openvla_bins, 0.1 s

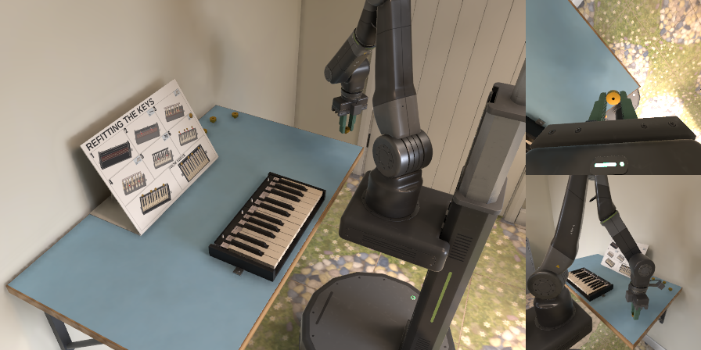R 286 -161 1655, -1 78 63, 90 -27 35, 24. Base. Camera 1004, 1 -78 -63

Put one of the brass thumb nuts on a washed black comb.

118 131 120 129 99 105 1 128 128 128
